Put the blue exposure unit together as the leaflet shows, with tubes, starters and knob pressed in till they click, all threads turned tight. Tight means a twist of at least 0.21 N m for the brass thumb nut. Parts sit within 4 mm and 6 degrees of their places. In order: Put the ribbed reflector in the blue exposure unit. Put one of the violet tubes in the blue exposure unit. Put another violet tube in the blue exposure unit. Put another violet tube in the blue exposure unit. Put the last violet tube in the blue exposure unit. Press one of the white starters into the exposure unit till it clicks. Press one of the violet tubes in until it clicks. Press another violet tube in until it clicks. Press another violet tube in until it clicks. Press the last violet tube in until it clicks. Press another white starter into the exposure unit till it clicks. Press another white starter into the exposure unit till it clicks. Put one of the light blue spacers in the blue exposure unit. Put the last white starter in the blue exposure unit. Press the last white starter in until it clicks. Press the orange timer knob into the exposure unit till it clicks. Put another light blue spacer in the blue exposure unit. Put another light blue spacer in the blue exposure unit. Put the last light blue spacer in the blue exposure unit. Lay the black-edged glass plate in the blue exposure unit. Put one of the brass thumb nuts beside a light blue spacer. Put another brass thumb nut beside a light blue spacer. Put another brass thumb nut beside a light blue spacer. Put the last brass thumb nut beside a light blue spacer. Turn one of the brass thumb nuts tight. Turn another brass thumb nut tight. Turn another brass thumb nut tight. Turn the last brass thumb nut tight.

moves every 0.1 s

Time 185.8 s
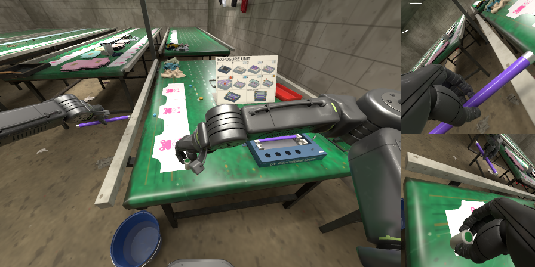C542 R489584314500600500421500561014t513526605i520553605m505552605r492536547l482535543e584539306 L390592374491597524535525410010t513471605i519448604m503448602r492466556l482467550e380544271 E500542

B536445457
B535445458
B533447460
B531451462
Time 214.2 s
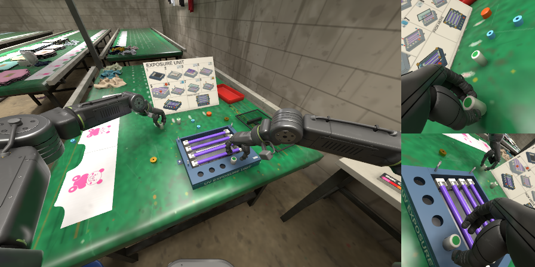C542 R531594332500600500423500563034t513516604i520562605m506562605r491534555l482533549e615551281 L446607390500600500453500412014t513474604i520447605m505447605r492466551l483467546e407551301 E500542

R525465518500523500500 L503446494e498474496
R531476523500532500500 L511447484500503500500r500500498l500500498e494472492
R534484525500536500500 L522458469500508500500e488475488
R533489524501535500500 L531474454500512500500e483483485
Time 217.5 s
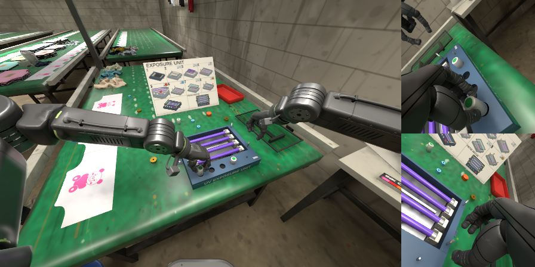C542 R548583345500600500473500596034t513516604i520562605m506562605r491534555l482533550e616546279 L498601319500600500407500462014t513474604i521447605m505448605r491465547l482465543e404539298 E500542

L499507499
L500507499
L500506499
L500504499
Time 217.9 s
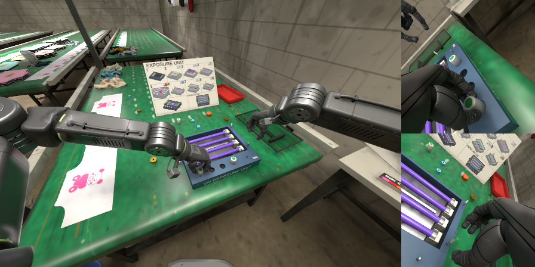C542 R548583345500600500473500596034t513516604i520562605m506562605r491534555l482533550e616546279 L498603319500600500407500462014t513473604i521447605m505448605r491465547l482465543e405540299 E500542

hold
L499501499
hold
hold
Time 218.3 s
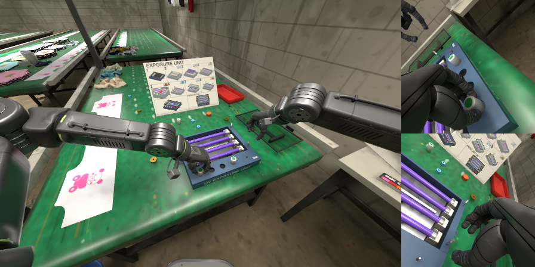C542 R548583345500600500473500596034t513516604i520562605m506562605r491534555l482533550e616546279 L498603319501600500407500462014t513474604i521447605m505448605r491465547l482465543e405540299 E500542

L499503499t503476490i497513495m499511495l500500501
L499505499t505464479i496520491m499518490
L499508499t506460476i496522490m499520489r500499500
L499511500t506461476i498523490
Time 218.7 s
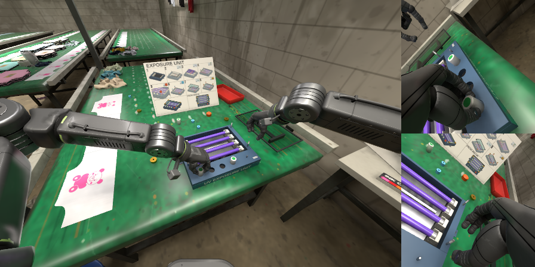C542 R548583346500600500473500596034t513516604i520562605m506562605r491534555l482533550e616546279 L498604319501600500407501462012t514471603i519446605m504449605r491464547l481465543e405541299 E500542

L499512500t505462477i499524489
L499513500t504461475i497522490l500500499
L499514500
L499512500
L499506500
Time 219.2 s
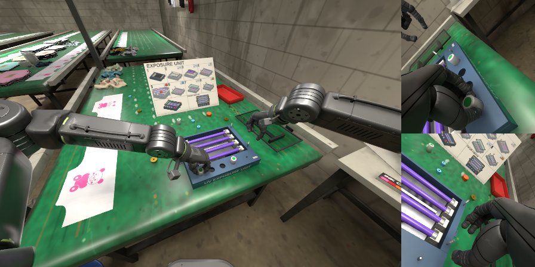C542 R549583346500600500473500596034t513516604i520562605m506562605r491534555l482533550e616546280 L498605320501600501407502463012t515472604i519447605m504449604r492464547l481465543e405542300 E500542

L499500500
L499499500
hold
hold
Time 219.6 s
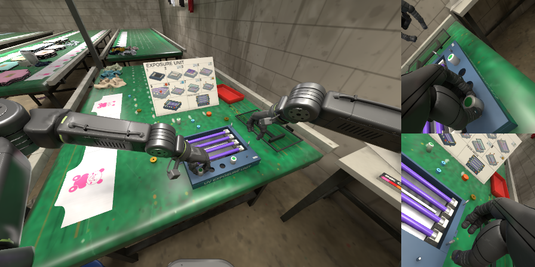C542 R548583346500600500473500596034t513516604i520562605m506562605r491534555l482533550e616546279 L498604319501600500407501463012t515472604i519446605m504449605r492464547l481465543e404541299 E500542

hold
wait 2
Rt500498501i499504501m499496498 Lm500520488
Rt500490502i498513502m499485489
Rt500480501i496521500m499475472
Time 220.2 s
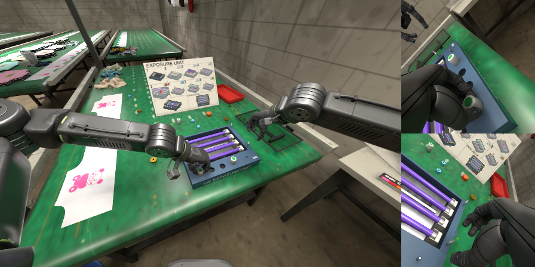C542 R548583346500600500473500596038t513510606i519570607m505553599r491534555l482533550e616546279 L498604319501600500407500463012t515472604i519446605m504449605r492464547l481465543e404541299 E500542

Rt500477498i495522497m500480465
Rt500483497i494515497m501489469
Ri496507498m501498483
Rt500496499
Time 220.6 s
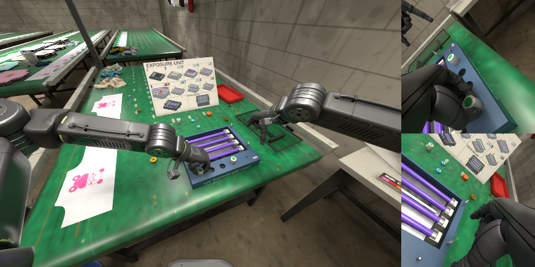C542 R548583346500600500473500596059t513491603i513589604m505537564r491534555l482533550e616546279 L498604319501600500407501463012t515472604i519446605m504449605r492464547l481465543e404541299 E500542

Rm500500498
Rm500500499 Lt502469484i499517494m500515492
L500499500t500488496i500506498m500506497
Lt500501500i500499500m501499500
Li499499500m502495502
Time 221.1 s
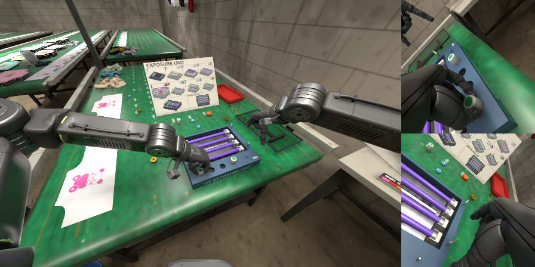C542 R549583346500600500473500596061t513489603i513589604m505537563r491534555l482533550e616546279 L498604319501600500407500462012t516473604i520445605m503451604r492464547l481465543e405541299 E500542

L500499499t499502500i499498500m501495501
Lt499501500i499498500m500496501
L499497499t499506500i499494500m500493500r500501501l500500501
L499485499t498510500i500492500m501491500r500500503e500487497
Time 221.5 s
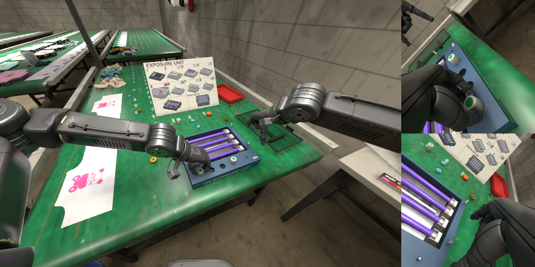C542 R548583345500600500473500596061t513489603i513589604m505537563r491534555l482533550e616546279 L498604319500600500407500462020t515476604i519442605m503446605r492464547l481465543e404541299 E500542

L499471501t498508500i501495500r500502505l500501503e500482495
L496459511500498500500t498504500i501499500r500501503l501502505e497478492
L491456524500494500500m501498500r500502504
L485466541500489500500l501500503
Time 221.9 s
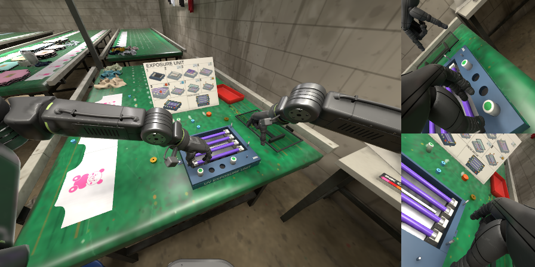C542 R548583345500600500473500596061t513489603i513589604m505537563r491534555l482533550e616546279 L497592322500600500408500460033t513484604i520438605m505438605r492466552l482467547e403534297 E500542

L480481555500484500500l501500501
L477492564501480500500r500500502l500500501
L476497569501479501500l500500501e508502506
L475499570501478501500l500500502e511502508
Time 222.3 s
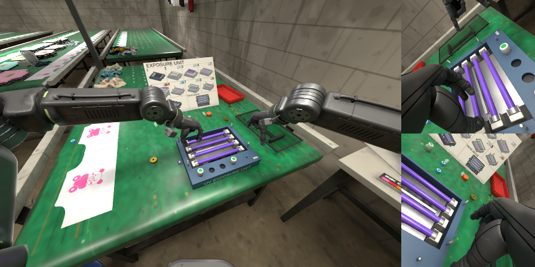C542 R549583345500600500473500596061t513489603i513589604m505537563r491534555l482533550e616546279 L490587342500600499418500442033t513484604i520438605m505438605r492467555l482467549e404534296 E500542

L474500571501478501500e515504511
L474500570501478500500e518505513
L474500571501477500500e523505515
L475500571502477500500e528507517
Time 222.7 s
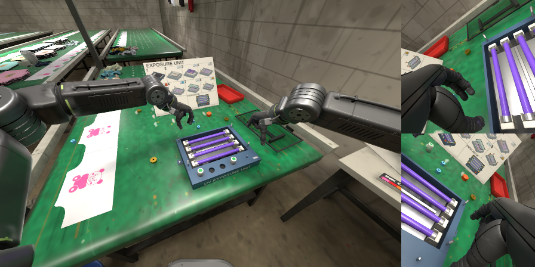C542 R548583345500600500473500596061t513489603i513589604m505537563r491534555l482533550e616546278 L481587367500600499436499423033t513484604i520438605m505438605r492466555l482467550e409536300 E500542

L475500571502477501500e534510519
L475501571502478501500e541513521
L475504569501479501500e549518522
L478516560501482501500
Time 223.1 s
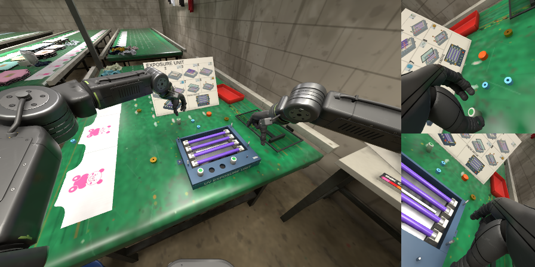C542 R548583345500600500473500596061t513489603i513589604m505537563r491534555l482533550e616546278 L472587391500600499457499410033t513484604i520438605m505438605r492466555l482467550e422539307 E500542

L483530548502486501500
L489539530502491501500
L494540515
L497528504
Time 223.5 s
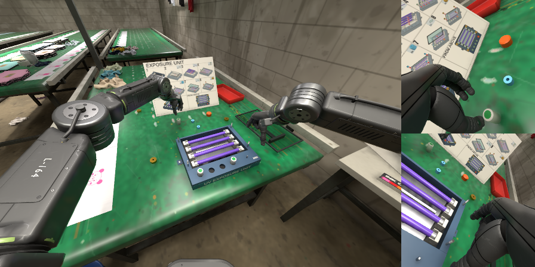C542 R548583345500600500473500596061t513489603i513589604m505537563r491534555l482533550e616546278 L468597403500600499469499405033t513484604i520438605m505438605r492466555l482467550e435549312 E500542

L498515500
hold
hold
hold
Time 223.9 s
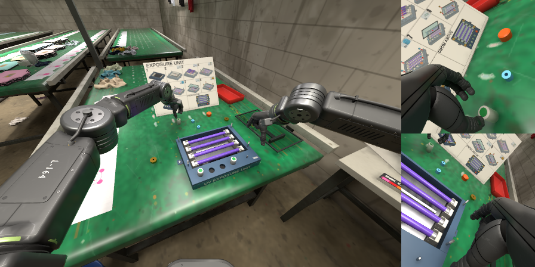C542 R548583345500600500473500596061t513489603i513589604m505537563r491534555l482533550e616546278 L467602405499600500469500405033t513484604i520438605m505438605r492466555l482467550e435552312 E500542

hold
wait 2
L500499497
hold
hold
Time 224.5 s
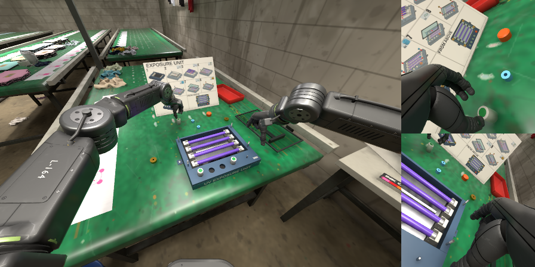C542 R548583345500600500473500596061t513489603i513589604m505537563r491534555l482533550e616546278 L468602404499600500469500405033t513484604i520438605m505438605r492466555l482467550e435552312 E500542

hold
L498508496500500499500
L497516495
L497523495
L499523496500500499500
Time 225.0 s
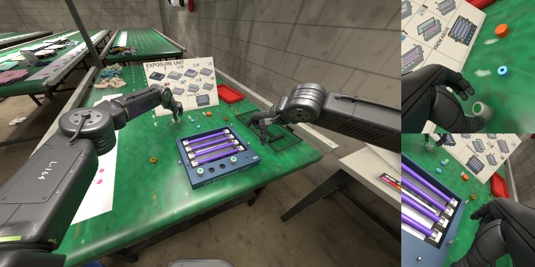C542 R548583345500600500473500596061t513489603i513589604m505537563r491534555l482533550e616546278 L467607404500600500469500405033t513484604i520438605m505438605r492466555l482467550e433554312 E500542

L500517497
hold
hold
hold
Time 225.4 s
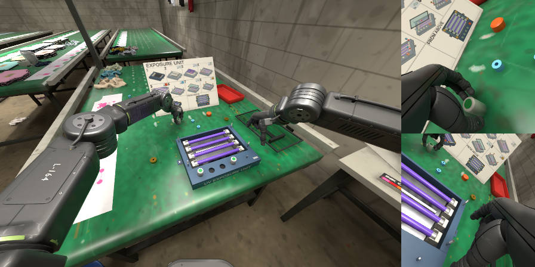C542 R548583345500600500473500596061t513489603i513589604m505537563r491534555l482533550e616546278 L467611403501600500469500405033t513484604i520438605m505438605r492466555l482467550e433556312 E500542

hold
Lt500496500i500505500m500504500
hold
Lt500496500m500504500
Lt500497500i500505500m500504500
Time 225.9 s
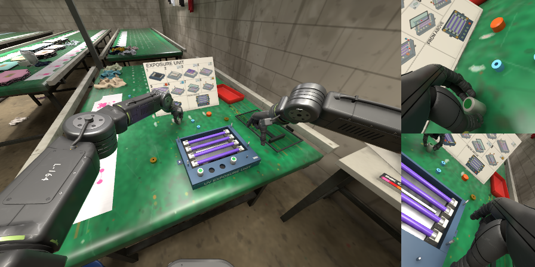C542 R548583345500600500473500596061t513489603i513589604m505537563r491534555l482533550e616546278 L467611403501600500469500405025t513480604i520443605m505442605r492466555l482467550e433556312 E500542

Lt500497500i500505500m500504500
Lt500497500m500504500
Lt500497500i500505500m500504500
Lt500496500i500505500m500504500
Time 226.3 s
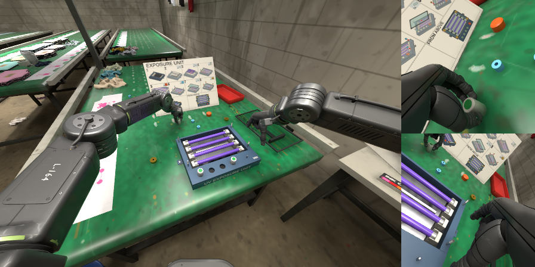C542 R548583345500600500473500596061t513489603i513589604m505537563r491534555l482533550e616546278 L467611403501600500469500405018t513477604i520447605m505446605r492466555l482467550e433556312 E500542

Lt500499500i500501500m500504500
Lt500501500i500499500m500505500
Lt500497499i499503499m500501499
Lt501490498i499506499m500502499r500500499l500500499
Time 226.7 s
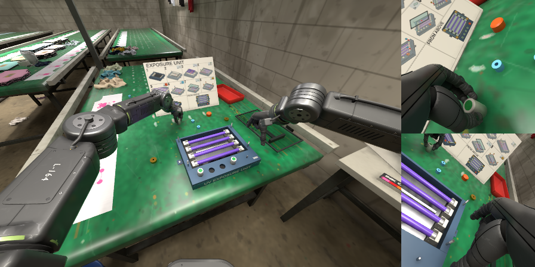C542 R548583345500600500473500596061t513489603i513589604m505537563r491534555l482533550e616546278 L467611403501600500469500405017t513478604i520449605m505449605r492466555l482467550e433556312 E500542

Lr500500497l501500498
Lt501489497i499506498m500503498
L499498498t501489497m500504498l501500498
L499495498t501489497i499507498m500505498r500500498l501500498
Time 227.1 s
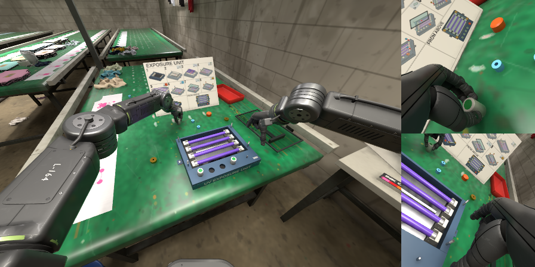C542 R548583345500600500473500596061t513489603i513589604m505537563r491534555l482533550e616546278 L467611403501600500469500405015t513476604i520449606m505448605r492466553l483467548e433556312 E500542

L499485498t501489497r500500498
L499472498t501488497i499508498r500500498l500500498e501485501
L500458496r500500498l500500498e499475500
L502446493m500505498r500500498
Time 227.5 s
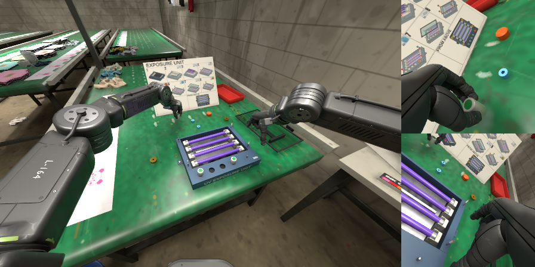C542 R548583345500600500473500596061t513489603i513589604m505537563r491534555l482533550e616546278 L467601403500600500469501405014t512476604i520450606m505448605r492467550l482467546e432551311 E500542

L508446482r500500498l500500498
L517458465m499506498r500499498
L524474448t502486496i498508497
L529488436t502484495m499507497l500499499
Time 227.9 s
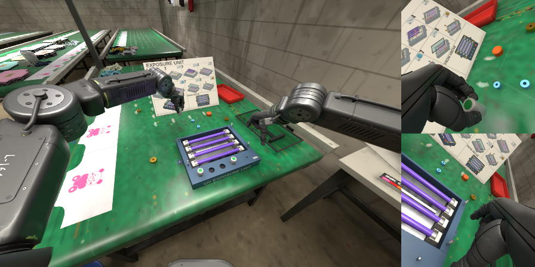C542 R548583345500600500473500596061t513489603i513589604m505537563r491534555l482533550e616546278 L473588391500600501470501405014t512476604i520450606m505449605r492466548l482467544e424539308 E500542

L532495431r500499499e477470484
L534499429i498509497e485473486
L534500428l500499499e492475488
L534501428e498478490
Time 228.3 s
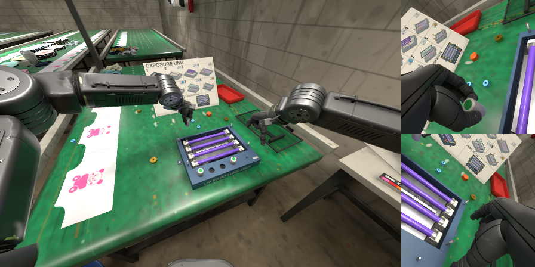C542 R548583345500600500473500596061t513489603i513589604m505537563r491534555l482533550e616546278 L485587368500600501470501405014t512476604i520450606m505449605r492465547l482466543e418529302 E500542

L534501428r499499500
L534500429
L534500429
L534499429e520483499
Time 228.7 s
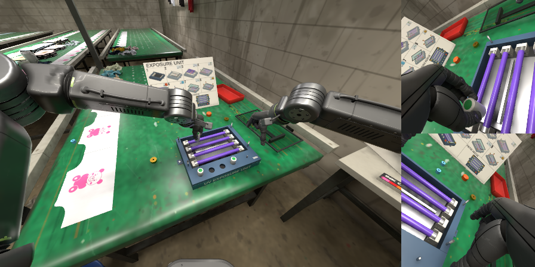C542 R548583345500600500473500596061t513489603i513589604m505537563r491534555l482533550e616546279 L497587345500600501470501405014t512476604i520450606m505449605r491464547l482465543e419522300 E500542

L534505431e526485502
L532514435e532491506
L525525448
L515532467
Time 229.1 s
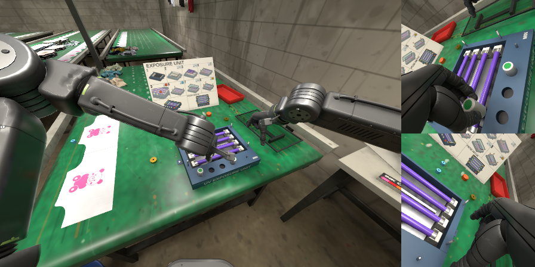C542 R548583345500600500473500596061t513489603i513589604m505537563r491534555l482533550e616546279 L507593325500600501470501405014t512476604i520450606m505449605r491464547l482465543e428519302 E500542

L507530483
L502519493499501500500
hold
hold
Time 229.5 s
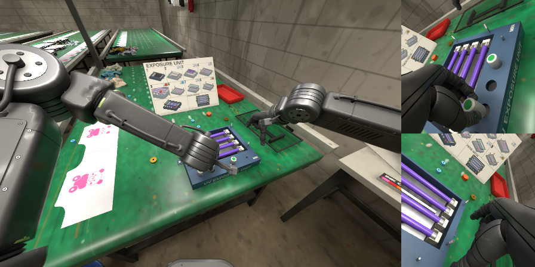C542 R548583345500600500473500596061t513489603i513589604m505537563r491534555l482533550e616546279 L509599322500600500469500405014t512476604i520450606m505449605r491464547l482465543e432523304 E500542

hold
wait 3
L498500500
hold
hold
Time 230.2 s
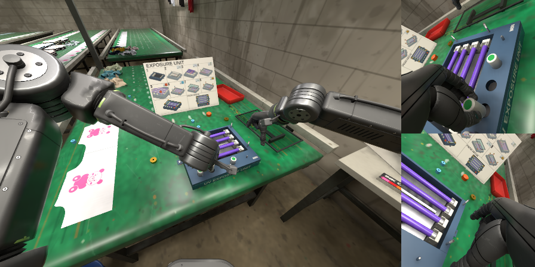C542 R548583345500600500473500596061t513489603i513589604m505537563r491534555l482533550e616546279 L508599322500600500469500405014t512476604i520450606m505449605r491464547l482465543e432523305 E500542

L499499500
hold
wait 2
L500501499500500499500
L501503499501500497500
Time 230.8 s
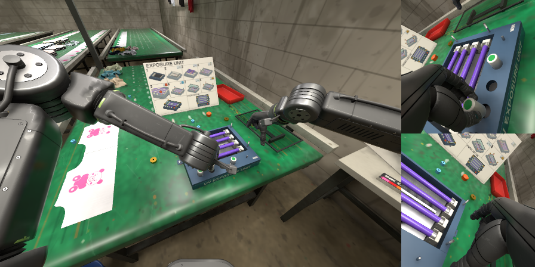C542 R548583345500600500473500596061t513489603i513589604m505537563r491534555l482533550e616546279 L508599323500600500469500405014t512476604i520450606m505449605r491464547l482465543e432523305 E500542

L501504499501500496500
L500505499t503485496i499510496m500506498
L500506499501500498500
L499507499
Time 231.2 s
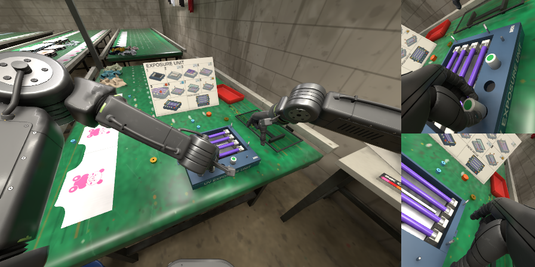C542 R548583345500600500473500596061t513489603i513589604m505537563r491534555l482533550e616546279 L509601323504600501469502405014t513476604i521451605m505449605r491464547l482465543e431525305 E500542

L499507499
L499507499e503503501
L499505499
hold
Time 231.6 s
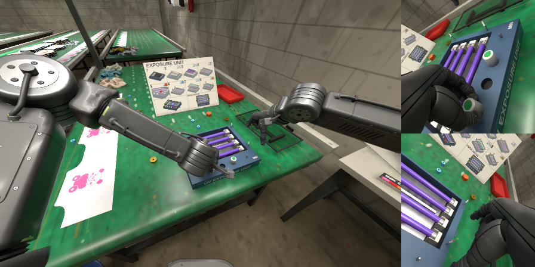C542 R548583345500600500473500596061t513489603i513589604m505537563r491534555l482533550e616546279 L509603323504600501469502405014t513476605i521451605m505449605r491464547l482465543e432526306 E500542

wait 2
L499502499t503480493i497511496m500508497
L499504499t505467485i496517492m500514493l500500501
L499507499t507458475i495523488m499519489
L499509499
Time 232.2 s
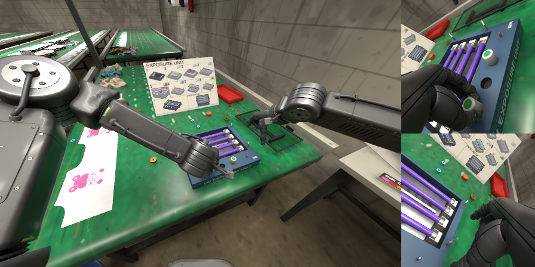C542 R548583345500600500473500596061t513489603i513589604m505537563r491534555l482533550e616546279 L509604323504600502469503405011t513475604i523453605m506449605r491464547l481465543e432526306 E500542

L500511499t507458474i492522488m497522487
L499512500t508459475l501500499
L498512500t507459475i495522489
L498511500
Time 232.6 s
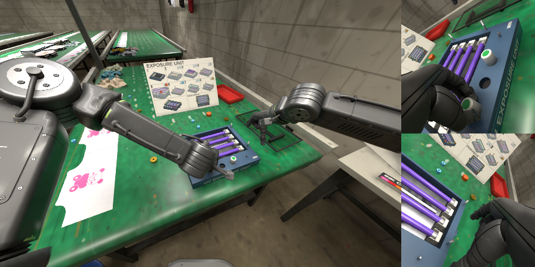C542 R548583346500600500473500596061t513489603i513589604m505537563r491534555l482533550e616546280 L509605323505600502469504405011t511474604i521453605m505449605r491464547l482465543e432527308 E500542

L498505500
L498499500
L499498500
L499498500
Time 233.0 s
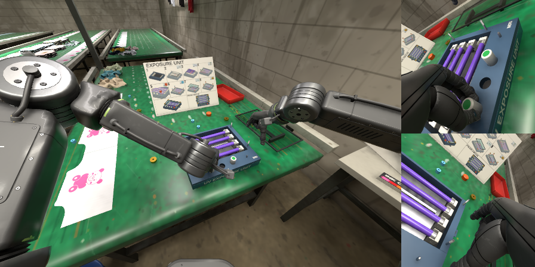C542 R548583346500600500473500596061t513489603i513589604m505537563r491534555l482533550e616546279 L509604323504600501469502405011t511474604i521453605m506449605r491464547l482465543e432527306 E500542

hold
hold
hold
R499495514500503496500t500503501i500497501 Lt505466483i495517492m499517491
R499491530501507493500t500508501i500492501 L499498500t501487497i498506498m500506498
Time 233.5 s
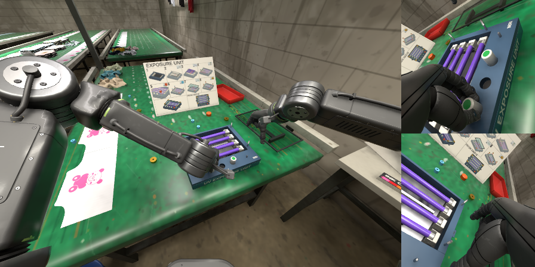C542 R549582348502600500475500597059t513491604i513587604m505537563r491534555l482533550e615546280 L509604323504600501469502405010t511474604i523454605m505448605r491464547l482465543e432527307 E500542

R498485550501512489500t500511501i500489501e466474537 Lt500501500i499499500m500499500
R498482562501515487500t500511500i500488500e453458541 Lt500501500i498497501
R498478570501517485500t500512500i500488500e439448542 Lt500501499i500497500m500498500
R499477574502518483500t500512500i500487500e428451540 L498497499t500501499i500497500m500498500
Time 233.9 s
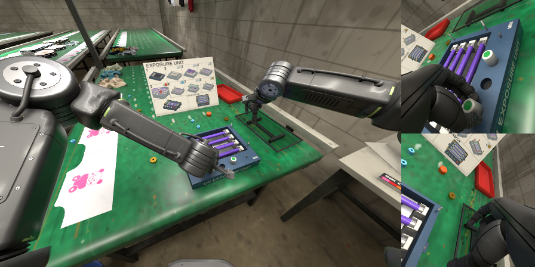C542 R548577369516599498492504600037t513505604i513572605m505537563r491534555l482533550e601534292 L509604323504600501469502405017t511478604i522451606m505447605r491464547l482465543e432527306 E500542

R500475575503518483500t500513500i500488500e419465540 L499487499500500501500t500503500i499492500m500494500r500500501l500501501
R500475574503517483500t500504500i500497500e413485540 L499476499499501502500t501506500i498488500m500492500r500501504l501502502
R499478564503515485500t501508499i501493499m500500498r500500499l501500499e416503535 L500468499499502503500t501505501i499491500m500495500r500501503l500501504
R499483550503512488500t500501500i500498500m500500499r500499500l501500500e424514528 L500467499499502503500t501502500r501502504l500501503
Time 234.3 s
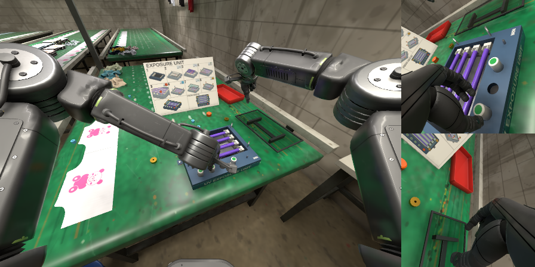C542 R549570393533594494512502599022t513514604i513563605m505537562r491534555l482533549e574527305 L509596322502600500468501405031t512483605i520440605m506440605r491465551l482467545e432522304 E500542

R499489530t500503500m500500501 L500477498i500499500r500502503
R499494513502504496500t500502500i500498500m500500501r500500501 L500487498l500500503
Rt500508499i501491499m500500499r500500499l500500499 Lt500499500r500500502
Rt500502500i500498500m500500499r501500500l500500501
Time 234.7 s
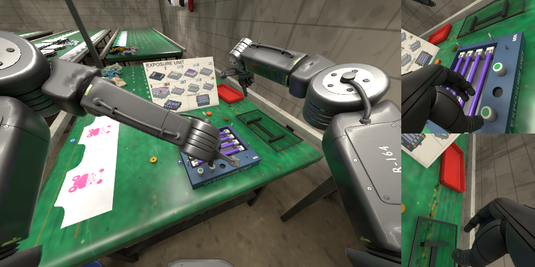C542 R549567398537593494517500599015t513519604i513557605m505537562r491534555l482533549e561530309 L509591322500600500467500406030t512482604i520439605m506440605r492467554l482467548e431518302 E500542

R500500499t499499500i499503500m500500501 Lr500500501l500500501
Rm500500501r500500501l500500501 Lr500500501l501500501
L500500499r500500501
hold
L501500499l500500501
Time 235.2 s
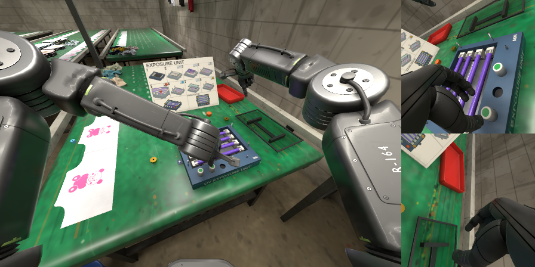C542 R549568398537593494517500599020t512517604i512562605m505537562r492534555l482533550e561530309 L509591322500600500467500406030t512482604i520439605m506440605r492467555l482467549e431518302 E500542

hold
hold
L500500499
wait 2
B498502502
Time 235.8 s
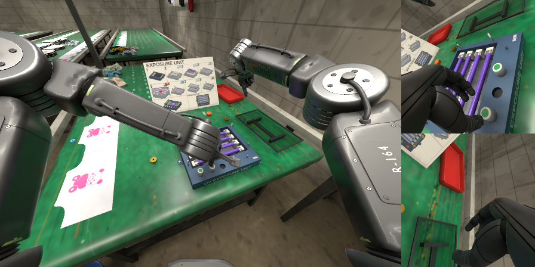C542 R549568398537593494517500599020t512516604i512562605m505537562r492534556l482533550e561530309 L509592322500600500467500406030t512482604i520439605m506440605r492467555l482467550e431518302 E500542

B494508507
B487517514
B480526521
B474534528
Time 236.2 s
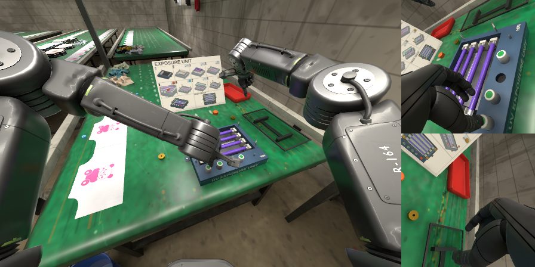C542 R548568398537593494517500599020t512516604i512562605m505537562r492534556l482533550e560529308 L509592322500600500467500406030t512482604i520439605m506440605r492467555l482467550e429518301 E500542

B469541534
B465546538
B462549541
B460550543
